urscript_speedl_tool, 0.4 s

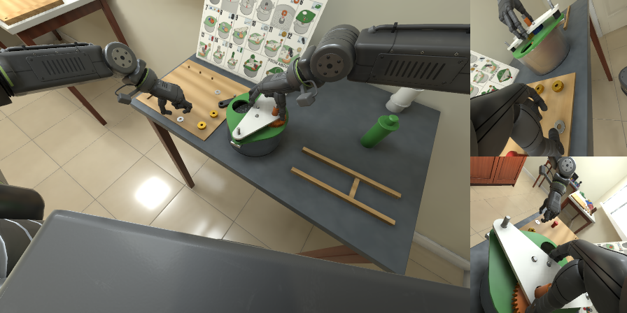R 83 369 352, 0 100 -1, -84 1 54, 76, tips 13 -6 104, 20 83 105, 5 83 106, -9 36 47, -18 35 43. L -180 450 413, 0 100 0, -100 0 -10, 19, tips 14 -17 90, 14 -62 91, 5 -37 63, -8 -34 56, -18 -33 51. Base. Head 10 60. Camera 487, 0 87 50, 100 0 0

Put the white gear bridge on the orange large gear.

speedl(in_tool([0.000, 0.000, -0.003, 0.00, 0.00, 0.00]), a=5) # right
rq_move(1) # right
set_thumb([0.000, -0.033, -0.006]) # right
set_index([0.000, 0.022, -0.004]) # right
set_middle([0.000, 0.017, 0.000]) # right
set_ring([0.000, 0.000, 0.000]) # right
set_little([0.000, 0.000, 0.000]) # right
speedl(in_tool([-0.004, 0.005, 0.085, 0.00, 0.00, 0.00]), a=5) # left
rq_move(193) # left
set_thumb([0.000, 0.000, 0.000]) # left
set_index([0.000, 0.000, 0.000]) # left
set_middle([0.000, 0.000, 0.000]) # left
set_ring([0.000, 0.000, 0.000]) # left
set_little([0.000, 0.000, 0.000]) # left
set_base([0.000, 0.000, 0.000])
set_head([0.00, 0.00])
